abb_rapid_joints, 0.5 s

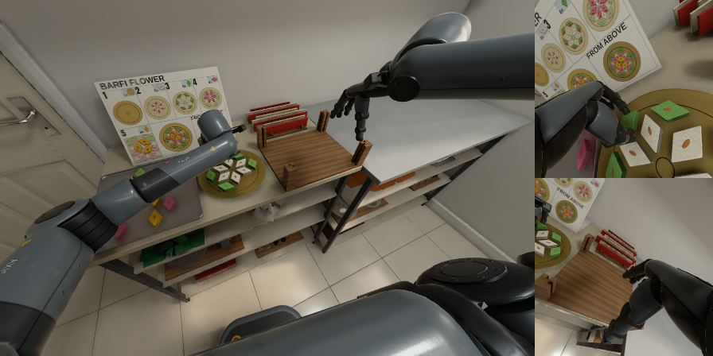R joints 24 134 -18 131 106 -41 39, 498 -347 229, 0 0 -100, 100 0 0, 96, tips 17 -13 122, 29 106 123, 6 107 125, -18 107 121. L joints 64 27 -62 81 31 -89 85, 684 39 34, 0 1 -100, -92 -39 0, 16, tips 17 -23 124, 25 -65 125, 6 -45 65, -13 -42 58. Torso joints 585. Camera 127 -20 497, 65 -17 -74, -25 -97 0
T_ROB_R: MoveAbsJ [24.3,134.1,-18.1,131.1,106.4,-40.6,38.9], vmax, fine, tool0;
T_ROB_R: g_MoveTo 96.0;
T_ROB_R: Set_thumb [16.8,-12.7,121.9];
T_ROB_R: Set_index [29.1,106.0,123.5];
T_ROB_R: Set_middle [5.6,107.0,124.6];
T_ROB_R: Set_ring [-18.0,106.8,121.1];
T_ROB_L: MoveAbsJ [63.9,27.0,-62.3,81.4,31.2,-88.5,85.0], vmax, fine, tool0;
T_ROB_L: g_MoveTo 15.7;
T_ROB_L: Set_thumb [17.3,-22.9,123.8];
T_ROB_L: Set_index [25.2,-65.3,124.7];
T_ROB_L: Set_middle [5.6,-44.8,65.3];
T_ROB_L: Set_ring [-13.5,-42.3,58.0];
Set_torso [584.5];

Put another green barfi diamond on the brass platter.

T_ROB_R: MoveAbsJ [24.2,134.0,-18.0,131.0,106.3,-40.7,38.9], vmax, fine, tool0;
T_ROB_L: MoveAbsJ [63.0,26.6,-62.9,80.7,30.4,-87.4,85.4], vmax, fine, tool0;
T_ROB_L: g_MoveTo 0.2;
T_ROB_L: Set_thumb [17.3,-30.9,122.8];
T_ROB_L: Set_index [24.2,-58.1,122.7];
T_ROB_L: Set_middle [5.6,-44.8,65.2];
T_ROB_L: Set_ring [-13.2,-41.5,58.4];
